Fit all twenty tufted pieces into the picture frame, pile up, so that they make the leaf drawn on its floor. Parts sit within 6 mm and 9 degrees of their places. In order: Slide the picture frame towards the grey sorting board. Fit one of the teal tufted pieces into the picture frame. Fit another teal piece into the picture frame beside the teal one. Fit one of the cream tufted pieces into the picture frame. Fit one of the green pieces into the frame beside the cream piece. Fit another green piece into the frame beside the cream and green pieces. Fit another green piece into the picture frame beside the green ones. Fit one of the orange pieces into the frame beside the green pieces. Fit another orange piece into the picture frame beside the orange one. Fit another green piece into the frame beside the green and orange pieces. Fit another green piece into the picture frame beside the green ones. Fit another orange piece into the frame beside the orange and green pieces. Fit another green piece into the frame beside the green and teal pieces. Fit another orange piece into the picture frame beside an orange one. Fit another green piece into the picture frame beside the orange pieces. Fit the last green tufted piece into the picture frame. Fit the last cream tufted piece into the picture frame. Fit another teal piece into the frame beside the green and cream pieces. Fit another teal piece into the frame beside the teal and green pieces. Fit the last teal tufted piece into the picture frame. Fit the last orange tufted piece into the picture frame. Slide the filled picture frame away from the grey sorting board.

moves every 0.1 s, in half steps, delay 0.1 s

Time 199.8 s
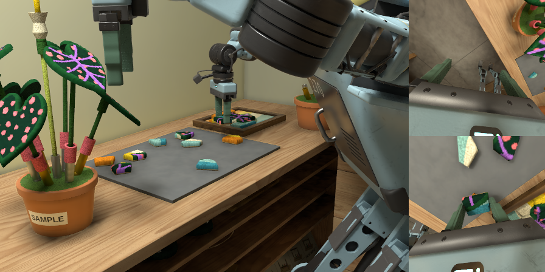C517 R517596615500600500469500595055e580514643 L467527417500600500497500600110e522505375

R568508598500554500500
R568508598500552500500e567464479
R567510596500552500500e555476480
R567512596500552500500e544482482
R564514595501552497500e535488486
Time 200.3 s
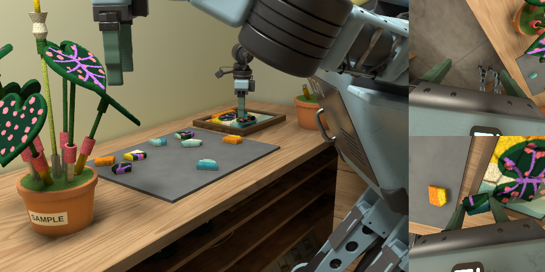C517 R533598638499600499514501599055e600504638 L467527417500600500497500600110e522505375

R563514591501552497500
R552514576500550500500
R541514559500548500500
R527510541500538500500
R516508524502526499500
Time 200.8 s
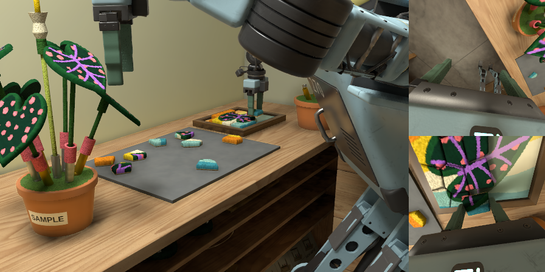C517 R549602661500600499561501579055e606502636 L467527417500600500497500600110e522505375

R506504510502514499500
R503502503
hold
hold
R503508497
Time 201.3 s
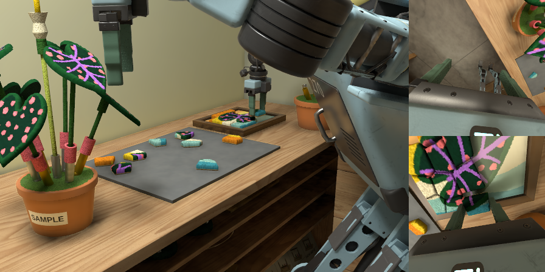C517 R551603663500600500568500574055e606502636 L467527417500600500497500600110e522505375

R505518496499500498500e499510503
R503522497
R498520501
R493512505
R489506509499500503500
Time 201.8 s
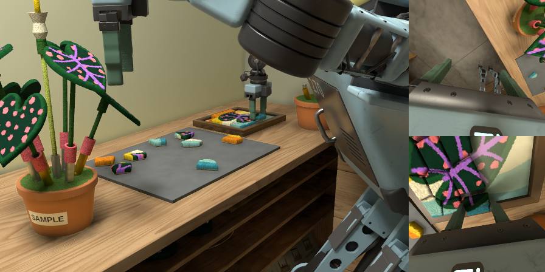C517 R551607663501600500568500574055e605504636 L467527417500600500497500600110e522505375

R490502508491500510500
R498504505483500516500
R503506503480500519500
R503506501482500518500
R501502497487500512500
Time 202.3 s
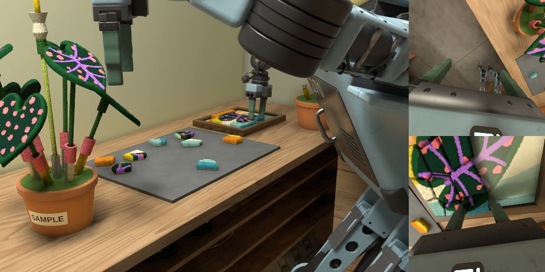C517 R550609664489599488567516573055e606508637 L467527417500600500497500600110e522505375

R500500494
R498500494498500501500
R498500496498500501518
hold
R499500498
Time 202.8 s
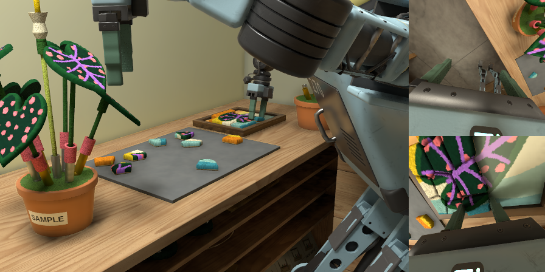C517 R550609663485597483566523572064e608510636 L467527417500600500497500600110e522505375

hold
hold
hold
R500494500
R500484500
R502474499
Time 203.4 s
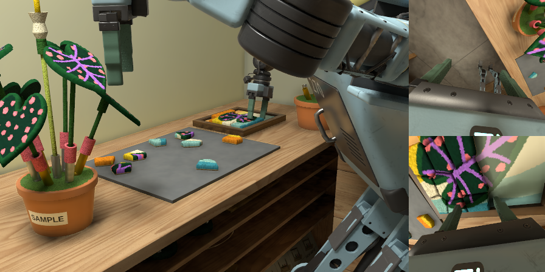C517 R550608663485597483566523572073e608509636 L467527417500600500497500600110e522505375

R501472497502500499490
R495478489e510490494
R486484476503498497500e503490497
R476486456507494495500e497484499
R467488436506494493500
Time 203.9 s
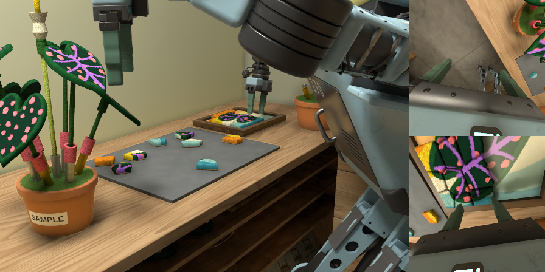C517 R548602660487598484566521572063e610506635 L467527417500600500497500600110e522505375

R458488418507494495500
R452490403509494494500e473484507
R449494396509494494500e464496512
R447500396506494493500e454510519
R449506400506494493500e443522523
